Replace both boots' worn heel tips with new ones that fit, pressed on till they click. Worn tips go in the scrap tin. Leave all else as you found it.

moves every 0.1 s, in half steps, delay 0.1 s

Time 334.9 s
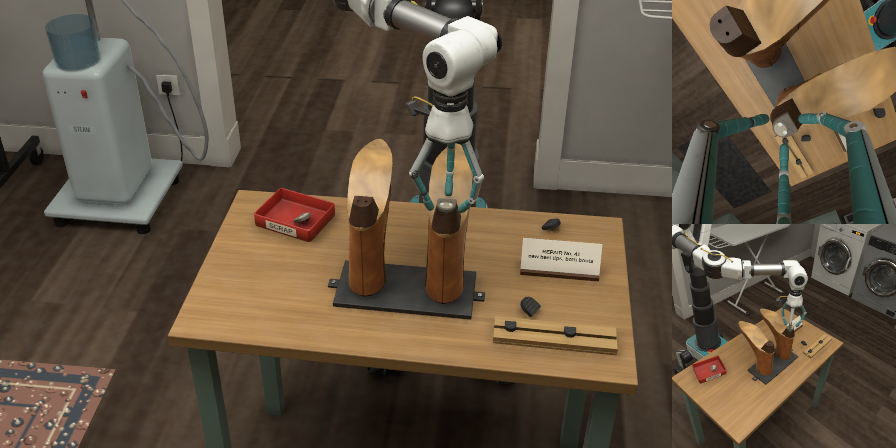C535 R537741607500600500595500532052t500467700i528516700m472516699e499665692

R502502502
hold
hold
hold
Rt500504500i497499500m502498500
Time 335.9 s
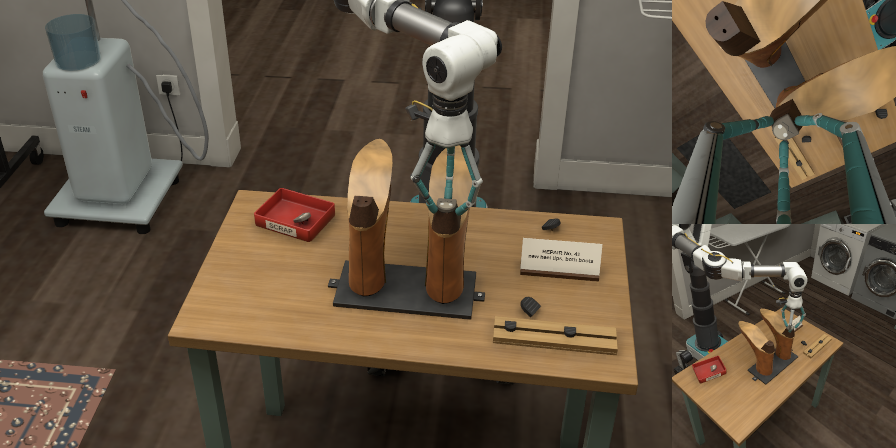C535 R537743607500600500595500532038t500476700i522512700m477513699e499665692

Rt500501500i495497500m504498500
Rt500500499i500500499m504498500
Ri500500499m501500500
Rt500515495i484491494m514492495
Rt500525492i471483489m525485490
Rt500526491i469482487m528484488
Rt500525492
R503492505t500524492
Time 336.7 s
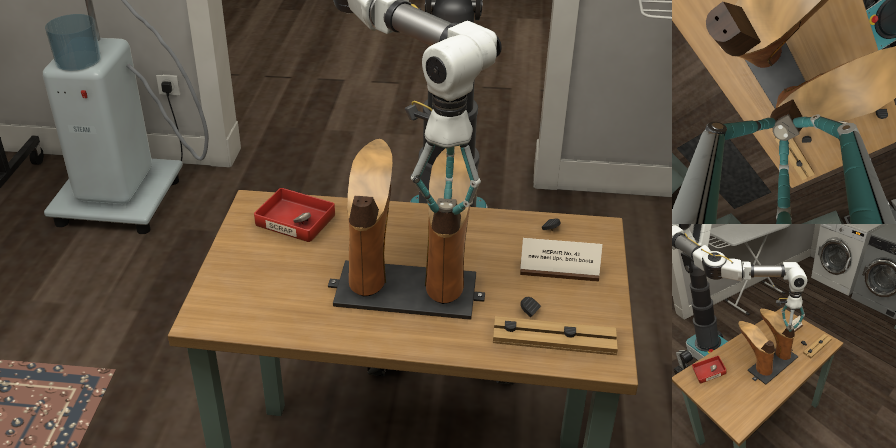C535 R537743607500600500595500532029t500479699i519511699m482510699e499665692

R503488505
R503482505
R503476505t500527491i467479485m532482486
R503468505t500530489i463477482m536480483
R503460505t500533487i459475479m539477480
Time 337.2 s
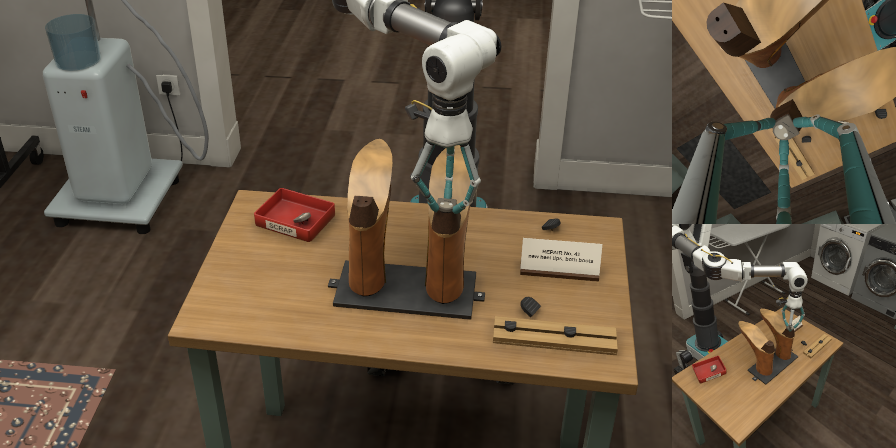C535 R537742607500600500595500532029t500479699i519511699m482511699e498665692

R503456505
R501464504t500529490i463477482m535479483
R502466500t500522493i470480487m528484488
R502464502e505476493
Rt500523493
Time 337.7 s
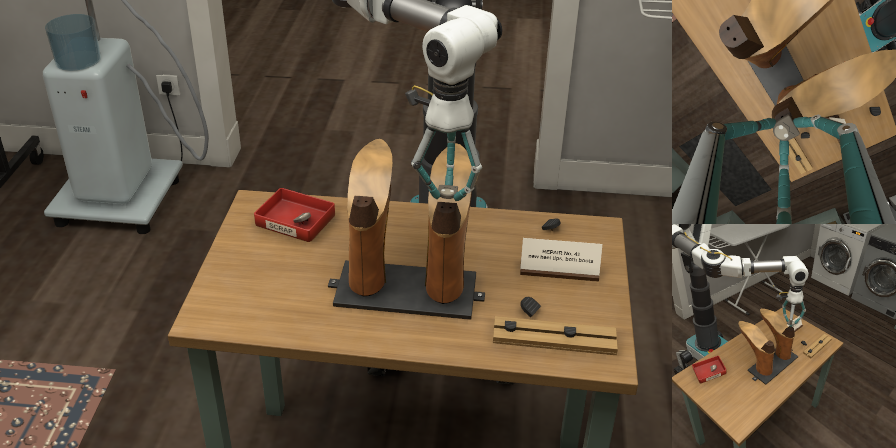C535 R537734607500600500595500532029t500480698i519511699m482511699e497662691

R501484504
hold
hold
hold
R488494516494508501500t500521494i473482489m526485489
R471490534486518500500t500519495i476484491m523487491
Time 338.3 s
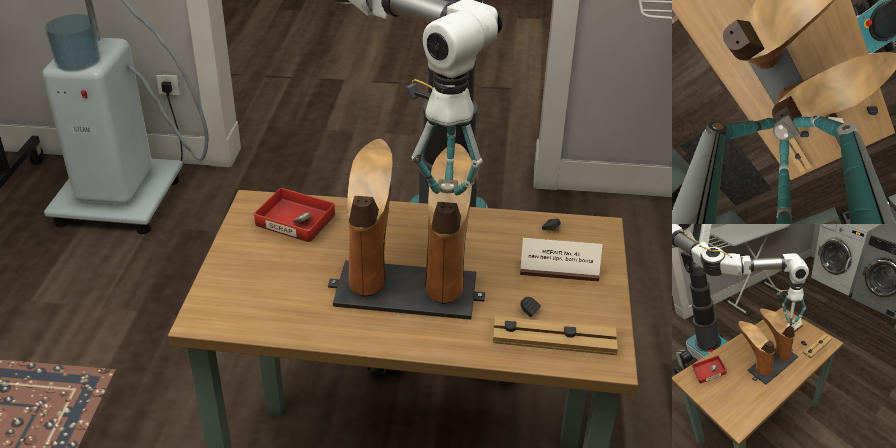C535 R537732607500600500595500532029t500480699i519511699m482511699e497660691

R448488558476532499500t500517496i478486492m520488492
R429488577468540496500t500515496i480487493m518489493
R412488595463550493500t500514496i481487493m517490493
R400488610457558488500t500516495i479486492m519489493
R391486620456566484500t500517495i477485491m520488492e314546636
